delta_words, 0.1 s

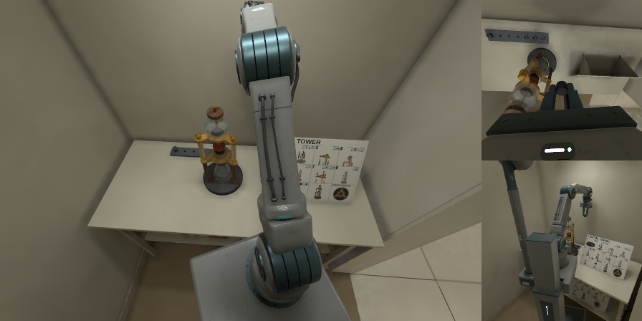R 42 424 666, 1 98 -17, 100 0 7, 23. Base. Head -19 52. Camera 862, 0 79 62, 100 0 0

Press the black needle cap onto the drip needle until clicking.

R left 24 up 32 near 8 tipaway 0 close 23 B500500500
